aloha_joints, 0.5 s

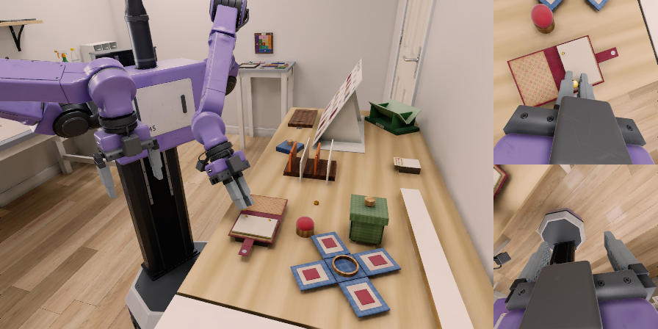R joints 152 58 47 130 -30 -99 88, 368 -210 977, 0 0 -100, 0 -100 0, 94. L joints 147 -10 41 115 -76 -41 124, 481 -2 873, 57 2 -82, 4 -100 0, 13. Torso joints 658. Base. Camera 961 -382 1303, -68 56 -47, 66 75 -5
[2.568, -0.176, 0.712, 2.004, -1.324, -0.708, 2.171, 0.14, 2.647, 1.008, 0.817, 2.269, -0.515, -1.724, 1.542, 1.00, 0.658, 0.000, 0.000, 0.000]

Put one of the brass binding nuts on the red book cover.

[2.525, -0.186, 0.701, 1.992, -1.380, -0.712, 2.219, 0.09, 2.648, 1.007, 0.818, 2.268, -0.513, -1.725, 1.542, 1.00, 0.658, 0.000, 0.000, 0.000]
